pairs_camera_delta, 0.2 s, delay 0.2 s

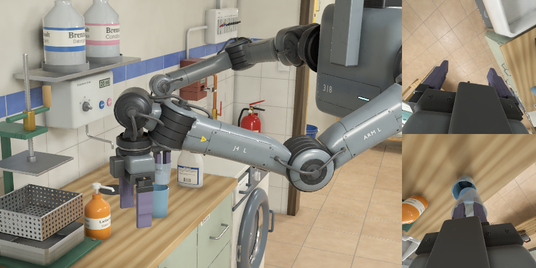R -132 120 1897, -2 97 26, 84 -12 52, 22. L -130 152 1106, -2 97 26, -42 -24 87, 94. Base. Camera 776, 2 -97 -26

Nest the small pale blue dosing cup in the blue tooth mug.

R: position x=-12 y=+2 z=-2 rotation rx=+0.0 ry=-0.5 rz=-0.1 grip=+19 | L: position x=+0 y=+0 z=+0 rotation rx=+0.1 ry=+0.0 rz=+0.0 | base forward=+0 left=+0 turn_left=+0.0
